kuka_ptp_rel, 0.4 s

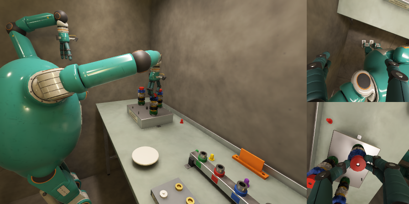R joints 106 48 -85 66 106 -90 -150, 570 -177 219, 1 0 -100, -99 -17 -1, 32, tips 0 -25 146, 12 23 146, -12 24 146. L joints 35 137 20 119 -25 101 -45, 189 266 427, 0 0 -100, 0 -100 0, 126, tips 0 75 145, 12 -74 147, -12 -74 147. Torso joints 483. Base. Camera -78 -863 489, 65 69 -33, 74 -67 3

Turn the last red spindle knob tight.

R: PTP_REL {A1 -0.35, A2 -0.12, A3 0.12, A4 -0.11, A5 -0.04, A6 0.00, A7 -1.25}
R: GRIP(28.7)
R: SET_thumb({thumb_x 0.0, thumb_y -0.8, thumb_z 1.1})
R: SET_index({index_x 0.0, index_y -6.3, index_z 0.1})
R: SET_middle({middle_x 0.0, middle_y -6.1, middle_z 0.1})
L: PTP_REL {A1 -0.11, A2 0.04, A3 0.03, A4 -0.01, A5 0.00, A6 -0.05, A7 -0.04}
